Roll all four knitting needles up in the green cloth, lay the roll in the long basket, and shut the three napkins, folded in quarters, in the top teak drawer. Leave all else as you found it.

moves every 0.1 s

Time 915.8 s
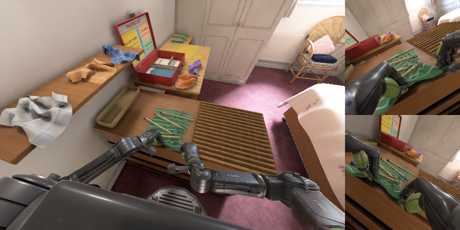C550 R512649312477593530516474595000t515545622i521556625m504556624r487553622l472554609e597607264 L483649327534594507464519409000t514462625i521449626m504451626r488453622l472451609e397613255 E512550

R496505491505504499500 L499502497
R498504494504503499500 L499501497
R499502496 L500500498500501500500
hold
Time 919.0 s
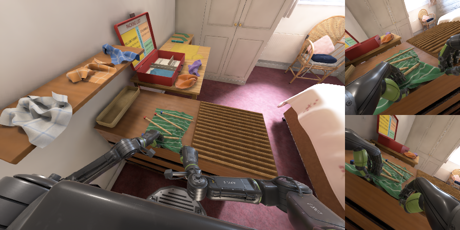C550 R511651310479592534519469593000t515545622i521556625m504556624r487553622l472554609e594610261 L483650326534594507464520409019t515470625i521436625m504436626r488436622l473434609e397612254 E512550

Ll500499500
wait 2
Lt500504500i500496500m500496500r500496500l500496500
hold
L500498500
hold
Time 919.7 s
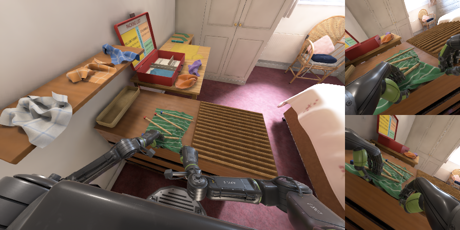C550 R512651310479592534519469593000t515545622i521556625m504556624r487553622l472554609e594610261 L482650326534594507464520409027t515474625i521432625m504431626r488431622l473429609e397612254 E512550

Lt500504500i500497500m500497500r500496500l500496500
Li500497500
hold
hold
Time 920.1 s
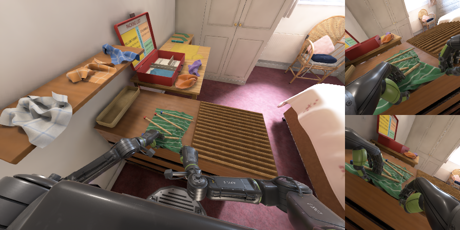C550 R512651310479592534519469593000t515545622i521556625m504556624r487553622l472554609e594610261 L482650326534594507464520409034t515478625i521428625m504429626r488427622l473425609e397612254 E512550

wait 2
L500497500t500501500i500499500m500499500r500499500
L500493501500499501500
L500489503499499503500t500502500i500498500m500498500r500499500l500499500
L501485504498499505500
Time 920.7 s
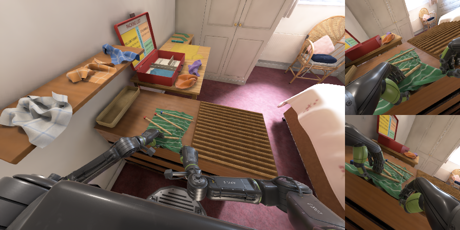C550 R512651310479592534519469593000t515545622i521556625m504556624r487553622l472554609e594610261 L482647327532594507464519409036t515479625i521427625m504427626r488427622l473425609e397612256 E512550

L502484505498499506500t500502500m500498500r500499500l500498500e503500519
L502485506498499506500i500499500
L502488508498500506500
L503492510498500505500
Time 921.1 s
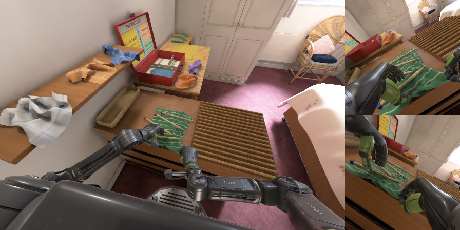C550 R512651310479592534519469593000t515545622i521556625m504556624r487553622l472554609e594610261 L482642329525597505464514408040t515480625i521426625m504426626r488426622l473423609e399612264 E512550

L504495514498500505500t500499500i500501500m500501500
L505495517498501505500
L506495520497501505500r500501500l500501500
L507496524497500506500
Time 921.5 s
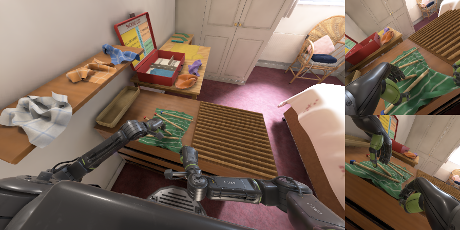C550 R511651310479592534519469593000t515545622i521556625m504556624r487553622l472554609e594610261 L484640336517598502462508408038t515480625i521427625m504426626r488426622l473423609e405613274 E512550

L508496525497500506500m500501500
L508496526497501505500
L508496526498501505500t500499500i500501500l500501500
L507496525498501505500
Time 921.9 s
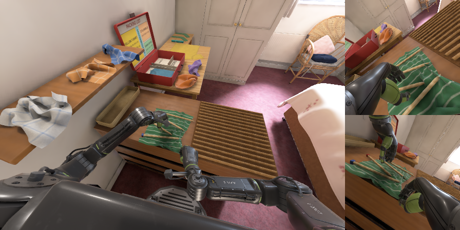C550 R511651310479592534519469593000t515545622i521556625m504556624r487553622l472554609e593610261 L487639348508600496461500408037t515479625i521427625m504427626r488427622l472424609e413612286 E512550

L507496523498501504500r500501500
L506497521498500504500
L505498517498500504500m500501500
L504497513
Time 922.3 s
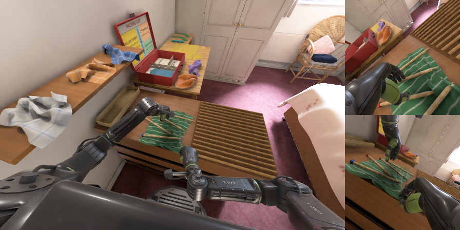C550 R511651310479592534519469593000t515545622i521556625m504556624r487553622l472554609e593610261 L489638357502600492461494408036t515479625i521428625m504427626r488427622l472425609e420610295 E512550

L503498508500500501500
L501499503500500501500
hold
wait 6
L501498499500501500500t500498500i500501500m500501500r500501500l500501500
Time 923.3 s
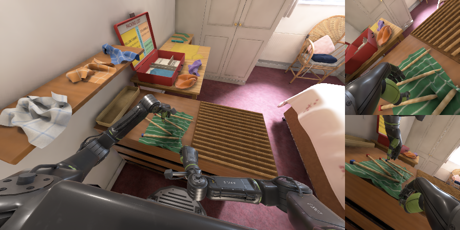C550 R511651310479592534519469593000t515545622i521556625m504556624r487553622l472554609e593610261 L490638360500600492460493408036t515479625i521428625m504428626r488427622l472425609e422609296 E512550

L502499497500503500500i500502500l500502500
L504500496500506500500i499500500r500502500l500502500
L505500494500508501500t500499500i500502500m500501500l500502500
L506499493500509501500t500498500i501500500r500502500l500502500
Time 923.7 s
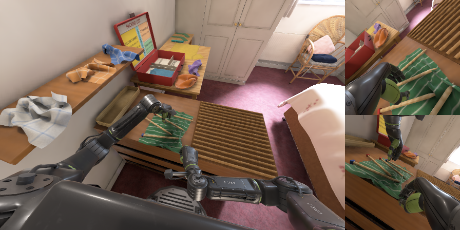C550 R511651310479592534519469593000t515545622i521556625m504556624r487553622l472554609e593610261 L491638358499600492453492412033t515477625i521429625m504429626r488429622l472427609e422609297 E512550

L507500492500510501500t500494499i500502500m500502500
L507500492500512501500t500497500i500503500m500503500r500502500l500502500
L507500492500513500500t500495499
L508500491500513500500t499500500i500503500m500502500r500502500l500502500
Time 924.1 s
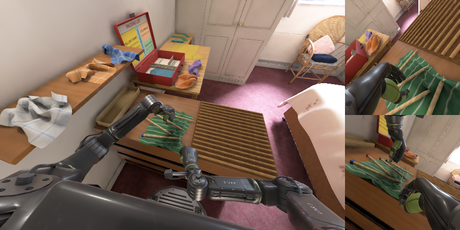C550 R511651310479592534519469593000t515545622i521556625m504556624r487553622l472554609e593610261 L494639355497600492439492421025t515473624i521432625m504432626r488431622l472429609e421608298 E512550

L508500491500513501500t500501500
L509500491501513501500t500501500i499500500r500502500l500502500
L509500490500514501500t501495499i500502499m500502499
L509500489500515501500t500498500i500502500m500502500r500502500l500502500
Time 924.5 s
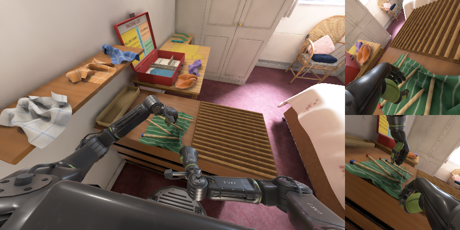C550 R511651310479592534519469593000t515545622i521556625m504556624r487553622l472554609e593610261 L498639352494600493424491435023t515472624i521434625m504434625r488434622l472432609e422607299 E512550

L509500490500515501500t500497500i500502500m500501500
L510501490500514500500t500500501m500502500r500502500l500502500
L510500490500514500500t500497500
L509501490500514501500t500499500i500502500m500502500r500502500l500502500
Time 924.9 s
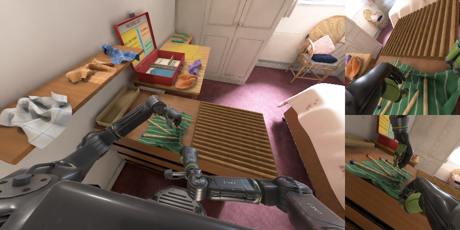C550 R511651310479592534519469593000t515545622i521556625m504556624r487553622l472554609e593610261 L502640348491600495412490454018t515469624i521436625m504436625r488436622l472434609e423606300 E512550

L509501491500514501500t500496499m500501500
L509501491500513501500t500499500i500502500m500502500r500502500l501502500
L509501491500512501500t500497500m500501500
L509502492499512501500t500500501i500502500m500502500r500502500l500502500
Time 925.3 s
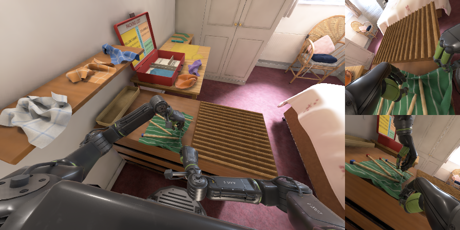C550 R511651310479592534519469593000t515545622i521556625m504556624r487553622l472554609e593610261 L506641344489599497405488472013t515466624i521438625m504438625r488438622l473436609e425605302 E512550

L508502493500512501500t500497499
L507502494500511501500t499500500i500502500m500502500r500502500l500502500
L507502494500509501500t500496499
L508502495500508501500t500500501i500502500m500502500r500502500l500502500
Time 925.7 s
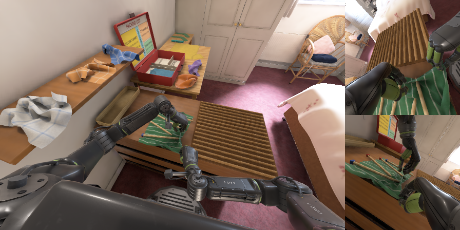C550 R511651310479592534519469593000t515545622i521556625m504556624r487553622l472554609e593610261 L509642342487599498402487488009t515464624i521440625m504440625r488440622l472438609e428605304 E512550

L507504496500508502500t500497500
L507506496500507502500t500500501i500502500m500502500r500502500l500502500
L507509496500506502500t500496499
L506511497500506502500t499500500i500502500m500502500r500502500l500502500
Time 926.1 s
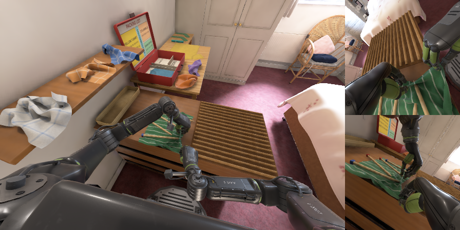C550 R511651310479592534519469593000t515545622i521556625m504556624r487553622l472554609e593610261 L512645340484599500401484498006t515463625i521442625m504442625r488442622l472440609e432604305 E512550

L505511498500505501500t500496499l500501500
L504510498500503501500t500501500i500499500m501500500
L502509498i500501500m500501500
L500507499
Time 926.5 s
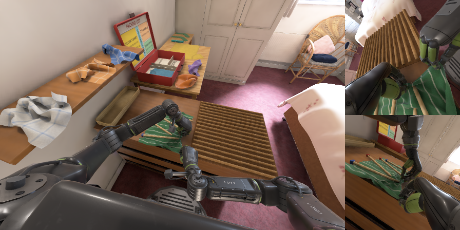C550 R511651310479592534519469593000t515545622i521556625m504556624r487553622l472554609e593610261 L513650340482598500402482504003t515462624i521443625m504443625r488443622l472441609e435605305 E512550

L499506499i500501500
L500506499
L500504499
Rr500499500 L500503499
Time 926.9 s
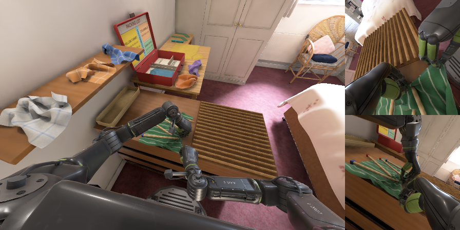C550 R511651310479592534519469593000t515545622i521556625m504556624r487553622l472554609e593610261 L514652340482598501402482504002t515462624i521445625m504445625r488444622l472441609e435606305 E512550

L500502499m500499501
L501502499t500501501i501498501m500498501r500499500
L504502498i501497501
L507502497m500497501
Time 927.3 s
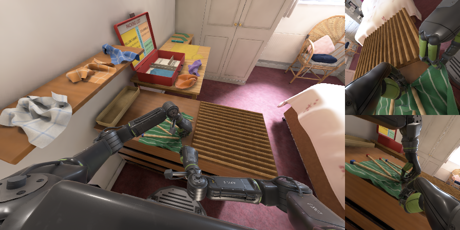C550 R511651310479592534519469593000t515545622i521556625m504556624r487552622l472554609e593610261 L514653340482598501402482504002t515463625i521447624m504446624r488444621l472441609e436606305 E512550

L509502496i500495502m500496502r499499500
L510502496i500494502
L510502496i500493502m500495502
L511502495t500499499r500499500
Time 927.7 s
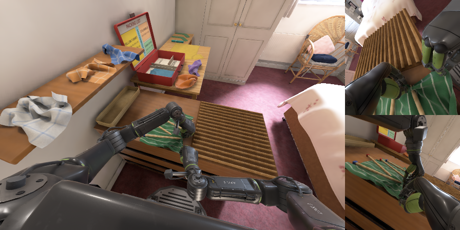C550 R511651310479592534519469593000t515545622i521556625m504556624r487552622l472554609e593610261 L518653339482598501402482504002t515464625i521447624m504446624r487443621l472441609e439606305 E512550

L511502495i501492502m499495502
L510502496m499495502
L509502497i501492503
L508502497r500501500
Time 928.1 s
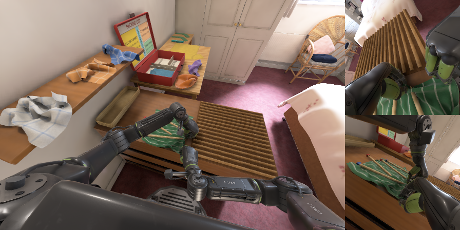C550 R511651310479592534519469593000t515545622i521556625m504556624r487552622l472554609e593610261 L523652338482598501402482504003t515463624i521445625m504444625r487443621l472441609e443606306 E512550

L506502497m500495502
L504502497t500501501i500490503m500494503r500499500l500499500
L502498498500499499500i500489503m500493503
L500493499500498499500t500501500i500488502m500492502r500498500l500498500
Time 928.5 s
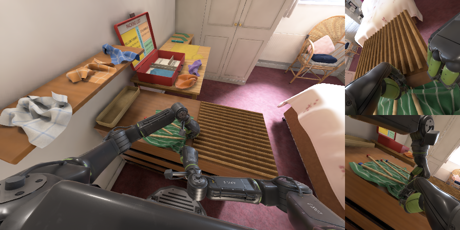C550 R511651310479592534519469593000t515545622i521556625m504556624r487552622l472554609e594610261 L525652337483599501402483503006t515464625i521442626m504443626r487442621l472440609e444606306 E512550

L498487501500497499500i500491501
L497482501500496498500t500502499i500499499m500495500r500498500l500498500
L496482501500495498500i500505499m500502499
L496485500500496499500t500501500i500506499m500504499
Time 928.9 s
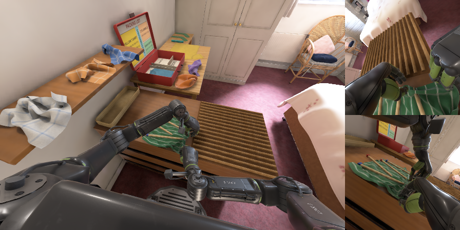C550 R511651310479592534519469593000t515545622i521556625m504556624r487552622l472554609e593610261 L524647337485599500401485499014t515465624i521435627m504436627r487440621l472439609e441606306 E512550

L498491500500498499500i500504499m500504499
L500496500
hold
hold
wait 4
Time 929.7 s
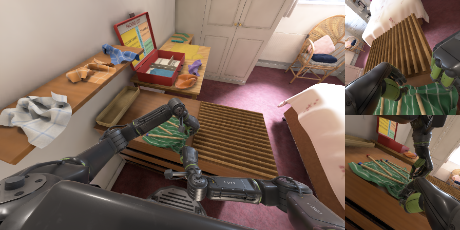C550 R511651310479592534519469593000t515545622i521556625m504556624r487552622l472554609e593610261 L523644338486599499401486496010t515466624i521441625m504440625r487440621l472438609e441605306 E512550

L497499499500497500500t500501500
L494498499500494499500i500499500m500499500r500499500l500499500
L492498500501492499500
L492499500501490499500t500501500i500498500r500499500l500498500
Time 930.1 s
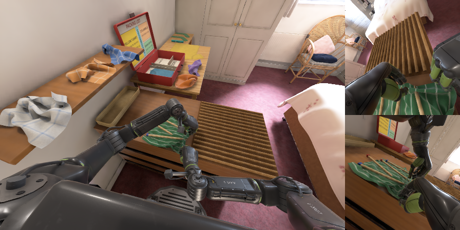C550 R511651310479592534519469593000t515545622i521556625m504556624r487552622l472554609e593610261 L521643338487599499402487488011t515466624i521440625m504440625r487439621l472437609e438606305 E512550

L491499499500489499500i500499500m500499500
L491498499500489498500t500502500i500499500m500499500r500499500
L490498499500489498500
L490498500500488498500i500499500m500499500r500499500l501499500
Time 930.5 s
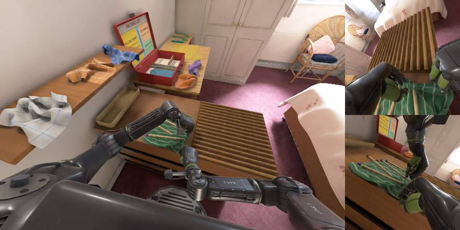C550 R511651310479592534519469593000t515545622i521556625m504556624r487552622l472554609e593610261 L517643338490599497405489472014t514468624i521439625m504439626r487438621l472436609e433609301 E512550

L490498500500487498500
L488498500500487498500t501501500i500499500m500499500r500499500l500499500
L488498499500486498500i500499500m500499500
L488498499500486498500t500501500i500499500m500498500r500498500l500499500
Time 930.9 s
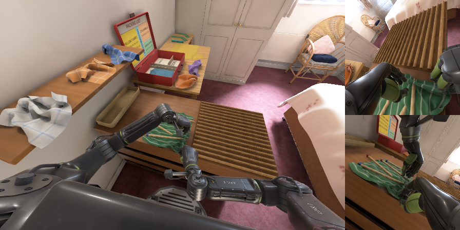C550 R511651310479592534519469593000t515545622i521556625m504556624r487552622l472554609e593610261 L513643338494600495411492456016t515469624i521438625m504438626r487437621l472435609e429611297 E512550

L488498499500486498500t500501500i500499500m500499500
L488498499500485498500t500501500i500499500m500499500l500499500
L488498499500485499500t500501500i500499500l500499500
L488498499500486499500t500501500i500499500m500499500r500499500l500498500
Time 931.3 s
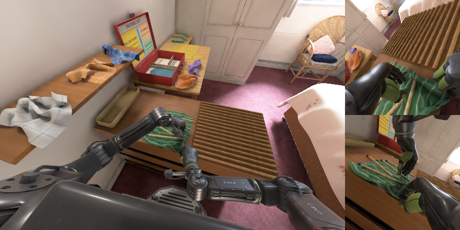C550 R511651310479592534519469593000t515545622i521556625m504556624r487552622l472554609e593610261 L508642338498600494425495435019t515470624i521436625m504436626r487436621l472434609e425613292 E512550

L487498499500486498500t500501500i500499500l500499500
L487498499501485498500t500501500i500499500m500499500r500499500l500499500
L488498499501486499500t500501500i500499500m500499500
L488499499500486499500t500502500i500499500m500498500r500499500l500499500
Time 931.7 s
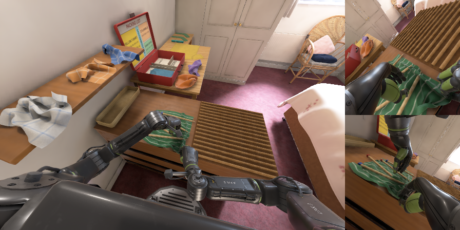C550 R511651310479592534519469593000t515545622i521556625m504556624r487552622l472554609e593610261 L502642338502600495441497420021t515471624i521435625m504435626r487434621l472432609e422616287 E512550

L488499499500487499500t500501500i500499500m500499500
L488499499501487499500t500501500i500499500m500499500r500499500l500499500
L488499499501488499500i500499500l500499500
L489498499501489499500t500501500i500499500m500499500r500498500l500498500
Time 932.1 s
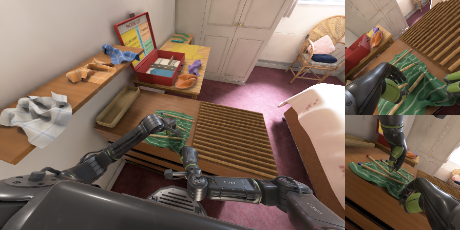C550 R511651310479592534519469593000t515545622i521556625m504556624r487552622l472554609e593610261 L497642338505600496457499410024t515472624i521434625m504434626r487433621l472431609e421618283 E512550

L489499499501489499500i500499500
L490500499501490500500
L490501499501490500500
L489502499501490500500
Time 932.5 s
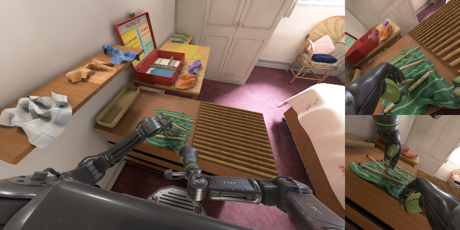C550 R511651310479592534519469593000t515545622i521556625m504556624r487552622l472554609e593610261 L493642338507600498472500404025t515473624i521433625m504433626r487432621l472430609e420619279 E512550

L488505499502491500500
L489507500502492500500e494501491
L491509500502493500500e495501492
L494510499501495500500
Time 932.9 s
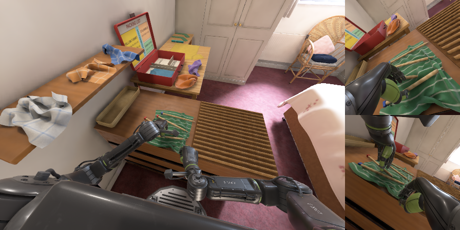C550 R511651310479592534519469593000t515545622i521556625m504556624r487552622l472554609e593610261 L488645338507600502485503401025t515473624i521433625m504433626r487432621l472430609e418620275 E512550

L497510499
L499509500
L499510500
L500510500
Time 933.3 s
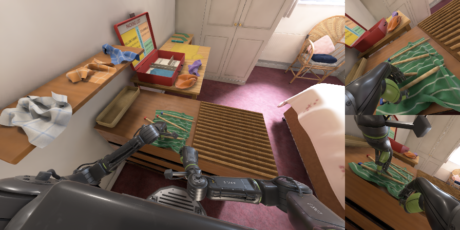C550 R511651310479592534519469593000t515545622i521556625m504556624r487552622l472554609e593610261 L487649338507600502487503401025t515473624i521433625m504433626r487432621l472430609e417621272 E512550

L500509499
L500507499
hold
hold
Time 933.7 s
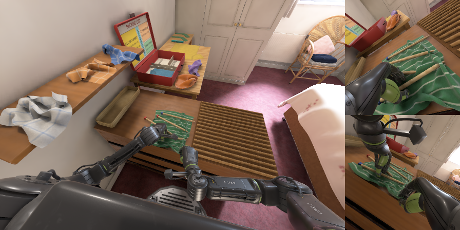C550 R511651310479592534519469593000t515545622i521556625m504556624r487552622l472554609e593610261 L487652338507600502487503401025t515473624i521433625m504433626r487432621l472430609e417621271 E512550

L500501500t501501500
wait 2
Lt500496501i500505500m500506500r501505500l500505500
hold
Lt500495500i500506500m500506500r500505500l500506500
Lt500494500i500506500m500506500r500505500l500506500
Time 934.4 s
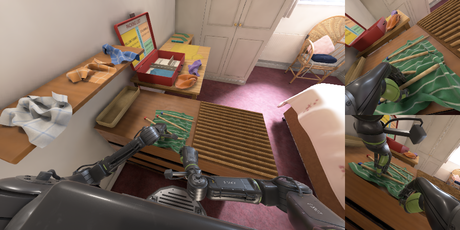C550 R511651310479592534519469593000t515545622i521556625m504556624r487552622l472554609e593610262 L487652338507600502487503401017t515470625i521438626m504439626r488437621l472435609e417621272 E512550

Lt500494500i500506500m500506500r500505500l500506500
Lt500494500i500506500m500506500r500505500l500506500
Lt500493499i500506499m500501499r500505500l501506500
Lt500492498i500504499m500503499r500509500l501507500
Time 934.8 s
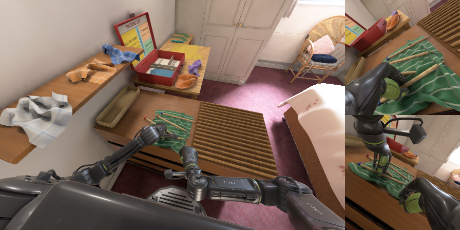C550 R511651310479592534519469593000t515545622i521556625m504556624r487552622l472554609e593610262 L487652338507600502487503401009t515468626i521443626m504443626r488442622l472442609e417621272 E512550

Lt501487496i499506498m501505498r500508500l500506500
Lt501484495i499508497m501506498r500502499
Lt501484495r501504498
hold
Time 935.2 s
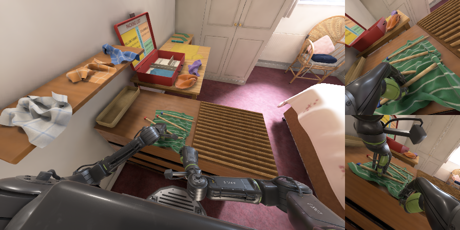C550 R511651310479592534519469593000t515545622i521556625m504556624r487552622l472554609e593610262 L487652338507600502486503401007t515466625i521444626m504445626r487446622l472449610e417621272 E512550

Lr500503499
hold
hold
L499500499
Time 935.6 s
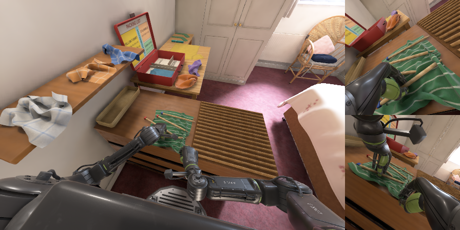C550 R511651310479592534519469593000t515545622i521556625m504556624r487552622l472554609e593610262 L487652338507600502486503401007t515466625i521444626m504445626r487447622l472449610e417621272 E512550

L498499500
L497498500
L497496500
L496496500
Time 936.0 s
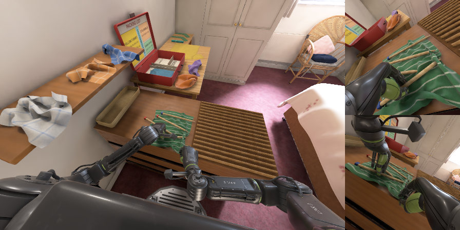C550 R511651310479592534519469593000t515545622i521556625m504556624r487552622l472554609e593610261 L486652338507600502487503401007t516466625i521444626m504445626r487447622l472449610e416621271 E512550

L494496500
L493497500
L492497501
L491497501
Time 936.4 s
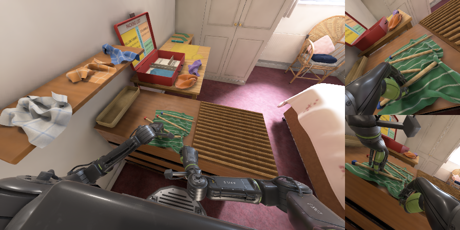C550 R511651310479592534519469593000t515545622i521556625m504556624r487552622l472554609e593610261 L483651338507600502487503401007t516466625i521444626m504445626r487447622l472449610e414619271 E512550

L491497501
L492497501
L492498501
L493498501
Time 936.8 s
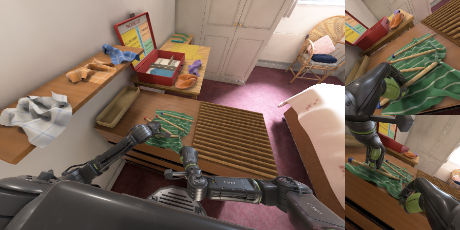C550 R511651310479592534519469593000t515545622i521556625m504556624r487552622l472554609e594610261 L479650339507600502486503401007t516466625i521444626m504445626r487447622l472449610e410618270 E512550

L495498501
hold
hold
hold
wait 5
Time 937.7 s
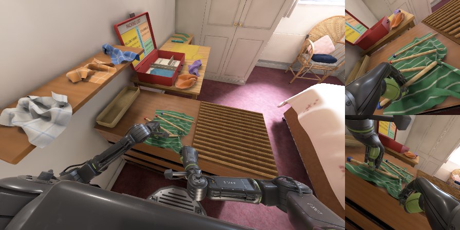C550 R511651310479592534519469593000t515545622i521556625m504556624r487552622l472554609e594610261 L478650339507600502487503401007t516466625i521444626m504445626r487447622l472449610e409617270 E512550

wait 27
R502499500 L498498499
R503498500 L496497500500499501500
R504497500 L494497500501499502500
R505497500 L493496501501500502500
